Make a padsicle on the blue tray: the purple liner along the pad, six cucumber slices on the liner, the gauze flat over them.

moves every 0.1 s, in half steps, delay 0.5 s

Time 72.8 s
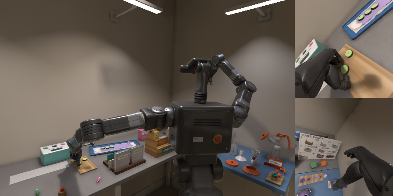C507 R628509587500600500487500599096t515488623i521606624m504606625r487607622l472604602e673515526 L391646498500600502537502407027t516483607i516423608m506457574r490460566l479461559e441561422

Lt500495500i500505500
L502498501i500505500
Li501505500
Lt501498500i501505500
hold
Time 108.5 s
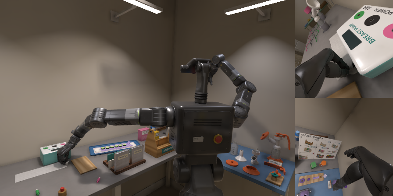C507 R629509588500600499487500599096t515488623i521606624m504606625r487607622l472604602e673515526 L365645500500600501577499563000t514465627i523454624m507452626r490460561l479460555e435559468

Lr499499499l500499499
hold
Lr500499499
L501498496r500499499
L501490496r500498499
L499474496
L497458495
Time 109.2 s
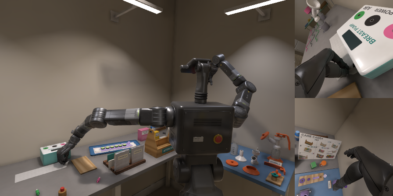C507 R629509588500600500487500599096t515488623i521606624m504606625r487607622l472604602e673515526 L365645499500600500577500563000t514465627i523454624m507452626r490458557l478458551e435559468

L492444491
L488436486
L486442485
L487458488
L494476494
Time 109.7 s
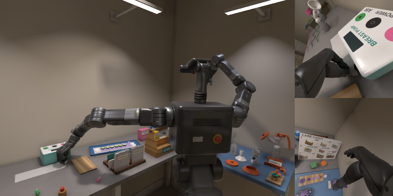C507 R628509588500600499487501599096t515488623i521606624m504606625r487607622l472604602e673515526 L364641499500600500577500563000t514465627i523454624m507452626r490457556l478458551e435557465

L499488496
hold
hold
hold
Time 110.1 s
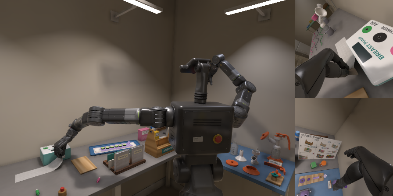C507 R628509587500600500487500599096t515488623i521606624m504606625r487607622l472604602e673516526 L361631496500600500577500563000t514465627i523454624m507452626r490457556l478458551e434554460

L501484498
L499468498
L495438494
L495416494
L492394491
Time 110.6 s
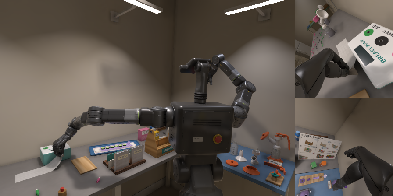C507 R628509588500600500487500599096t515488623i521606624m504606625r487607622l472604602e673516526 L361630496500600500577500563000t514465627i523454624m507452626r490457556l478458551e434554459

L492388491
L491382489
L490382491
L490382491500500500500
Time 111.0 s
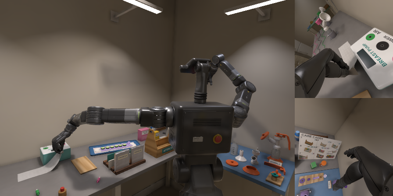C507 R628509588500600499487501599096t515488623i521606624m504606625r487607622l472604602e673516526 L360619495500600500577500563000t514465627i523454624m507452626r490457556l478458551e434552455

L494384492
L508386494500502500500
L530400499500506500500
L564436509498516499500
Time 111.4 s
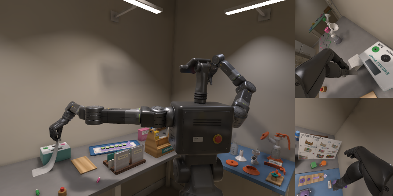C507 R628509587500600500487500599096t515488623i521606624m504606625r487607622l472604602e673516526 L358599493500600500577500563000t514465627i523454624m507452626r490457556l478458551e434550453

L592474522498522499500
L599494547500524500500
L583496571503518497500
L558490597502512494500
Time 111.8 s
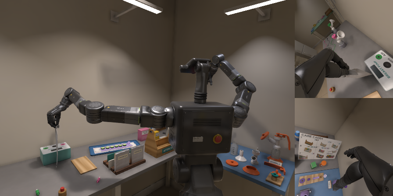C507 R628509588500600499487500599096t515488623i521606624m504606625r487607622l472604602e673516526 L358577492500600501578499563000t514465627i523454624m507452626r490457556l478458551e434547455

Re500502500 L537484612502508492500e500460575
L531484618502508492500
L533482610504506493500
L542492609501506498500
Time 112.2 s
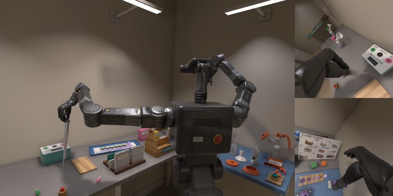C507 R628509587500600500487500599096t515488623i521606624m504606625r487607622l472604602e673516526 L376571500500600501586499550000t514465627i523454624m507452626r490457556l478458551e434549448

L548494603499504504500
L552498597498504508500
L552500585498504508500e521480567
L540502562498504506500
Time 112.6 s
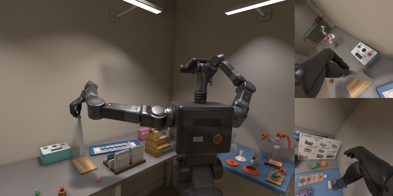C507 R628509588500600499487501599096t515488623i521606624m504606625r487607622l472604602e673516527 L383569523506600502589494546000t514465627i523454624m507452626r490457556l478458551e435541464

L526498539
L512500514499502502500
L506498502
hold
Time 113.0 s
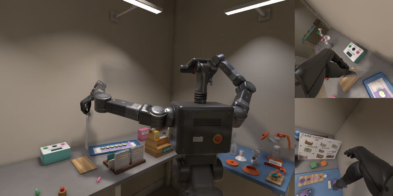C507 R628509588500600499487501599096t515488623i521606624m504606625r487607622l472604602e673516527 L392569542502600500590498543000t514465627i523454624m507452626r490457556l478458551e439537479

hold
hold
L502496499
hold
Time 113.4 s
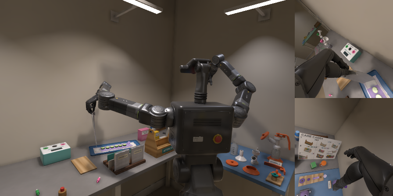C507 R628509588500600499487501599096t515488623i521606624m504606625r487607622l472604602e673516527 L395569548500600500591500542000t514465627i523454624m507452626r490457556l478458551e441536483

hold
hold
hold
hold
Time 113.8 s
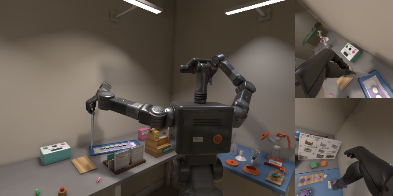C507 R628509588500600499487500599096t515488623i521606624m504606625r487607622l472604602e673516527 L395569548501600500591500542000t514465627i523454624m507452626r490457556l478458551e441536484

hold
hold
hold
hold
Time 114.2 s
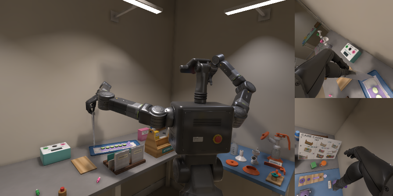C507 R628509588500600499487501599096t515488623i521606624m504606625r487607622l472604602e673516527 L395569548501600500591500542000t514465627i523454624m507452626r490457556l478458551e441536483

hold
hold
hold
hold
